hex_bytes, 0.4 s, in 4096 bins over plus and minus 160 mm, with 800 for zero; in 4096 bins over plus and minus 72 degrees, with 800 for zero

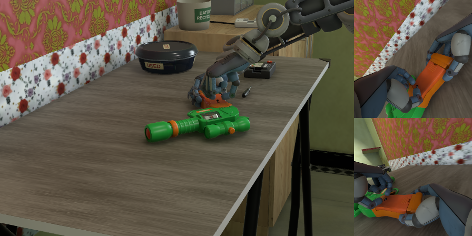R 72 425 1354, 9 46 -89, -99 0 -10, 42, tips 13 13 104, 20 67 105, 5 68 105, -8 36 47. L 86 405 1288, -7 100 -1, 99 7 13, 5, tips 14 -27 90, 16 -52 91, 5 -37 60, -9 -34 53. Camera 446, -1 33 95, 100 2 0

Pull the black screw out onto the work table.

8008007FF800800800AAA7FF7D780D80081880C7FF81880B8008008008177F98127FA8088AAEC07FF7ED7FB7E88168027F980D819801804817
